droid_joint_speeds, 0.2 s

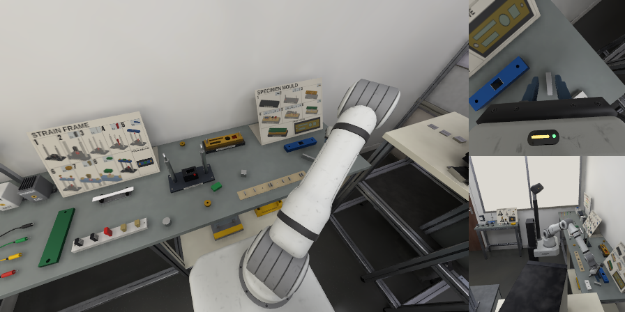R joints 57 50 83 27 24 135, 481 -585 77, 38 -25 -89, -57 -82 0, 33. Torso joints 554. Base. Camera -2 124 734, 63 -22 -75, -33 -94 0

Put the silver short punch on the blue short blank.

[0.03, 0.09, 0.05, 0.17, -0.12, -0.21, 0.70, 0.000, 0.000, 0.000, 0.00]
